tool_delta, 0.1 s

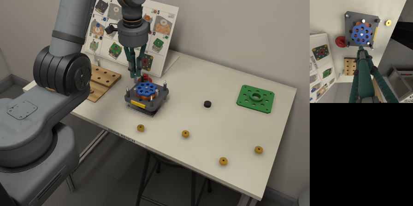R -72 646 842, -1 100 0, 35 0 -94, 11. Base. Camera 781, 0 69 73, 100 0 0

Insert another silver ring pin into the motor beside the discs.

R505500505500501501497
